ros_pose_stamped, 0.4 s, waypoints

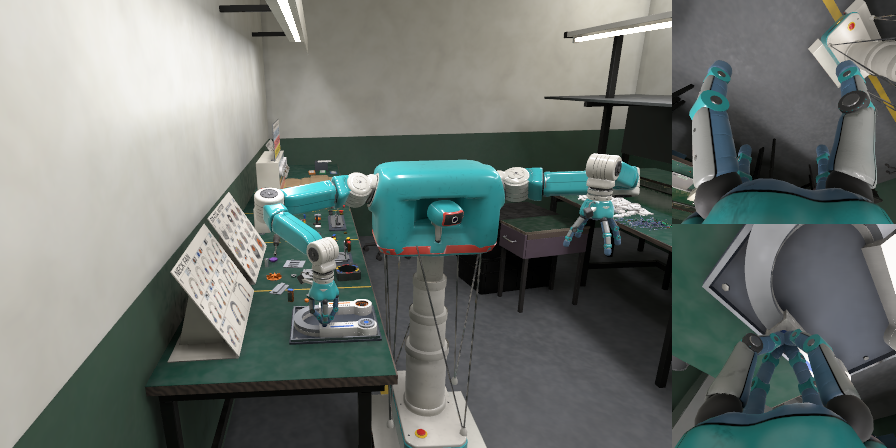R 389 -400 856, 0 -1 -100, -9 100 -1, 1, tips 0 -7 123, 7 0 124, 0 7 124, -7 0 124. L 392 361 1071, 0 0 -100, 0 -100 0, 126, tips 0 73 123, 73 0 123, 0 -73 123, -73 0 123. Base. Camera 1579 -392 1516, -96 3 -30, 3 100 -2
right_pose: {position: {x: 0.3890, y: -0.4003, z: 0.8563}, orientation: {x: 0.045, y: -0.999, z: 0.003, w: 0.001}}
right_gripper: {position: 0.0009}
right_thumb: {thumb_x: 0.0000, thumb_y: -0.0070, thumb_z: 0.1232}
right_index: {index_x: 0.0073, index_y: 0.0000, index_z: 0.1238}
right_middle: {middle_x: 0.0000, middle_y: 0.0073, middle_z: 0.1241}
right_ring: {ring_x: -0.0075, ring_y: 0.0000, ring_z: 0.1245}
left_pose: {position: {x: 0.3916, y: 0.3608, z: 1.0711}, orientation: {x: 1.000, y: 0.001, z: 0.000, w: 0.001}}
left_gripper: {position: 0.1261}
left_thumb: {thumb_x: 0.0000, thumb_y: 0.0727, thumb_z: 0.1231}
left_index: {index_x: 0.0728, index_y: 0.0000, index_z: 0.1231}
left_middle: {middle_x: 0.0000, middle_y: -0.0728, middle_z: 0.1231}
left_ring: {ring_x: -0.0728, ring_y: 0.0000, ring_z: 0.1231}
base: {forward: 0.0000, left: 0.0000, turn_left: 0.000}

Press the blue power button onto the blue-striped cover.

right_pose: {position: {x: 0.3895, y: -0.4004, z: 0.8527}, orientation: {x: 0.044, y: -0.999, z: 0.002, w: 0.002}}
right_gripper: {position: 0.0000}
right_thumb: {thumb_x: 0.0000, thumb_y: -0.0028, thumb_z: 0.1209}
right_index: {index_x: -0.0013, index_y: 0.0000, index_z: 0.1205}
right_middle: {middle_x: 0.0000, middle_y: -0.0006, middle_z: 0.1203}
right_ring: {ring_x: 0.0010, ring_y: 0.0000, ring_z: 0.1203}
left_pose: {position: {x: 0.3936, y: 0.3596, z: 1.0711}, orientation: {x: 1.000, y: 0.001, z: -0.001, w: 0.000}}
base: {forward: 0.0001, left: 0.0000, turn_left: 0.000}
